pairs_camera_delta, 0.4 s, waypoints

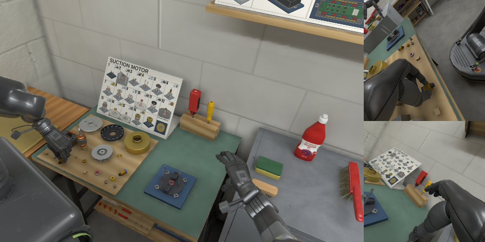R 143 184 911, -28 18 94, -12 -98 15, 96, tips 15 -12 123, 21 106 124, 4 106 125, -13 107 122, -28 104 102. L -501 160 1065, -6 77 64, -90 -32 30, 2, tips 15 -34 124, 16 -58 125, 6 -44 66, -9 -40 58, -21 -40 53. Base. Camera 868, 7 -76 -64

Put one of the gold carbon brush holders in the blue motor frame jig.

R: position x=+1 y=+0 z=+0 rotation rx=+0.0 ry=+0.0 rz=+0.2 thumb thumb_x=+0 thumb_y=+0 thumb_z=+0 ring ring_x=+0 ring_y=+0 ring_z=+0 | L: position x=+55 y=-15 z=-23 rotation rx=+0.1 ry=+0.0 rz=+0.0 grip=-2 thumb thumb_x=+1 thumb_y=-11 thumb_z=-3 index index_x=+1 index_y=+10 index_z=-3 middle middle_x=+0 middle_y=-1 middle_z=-3 ring ring_x=+0 ring_y=+0 ring_z=-1 little little_x=+0 little_y=-1 little_z=-1 | base forward=-1 left=+0 turn_left=+0.0
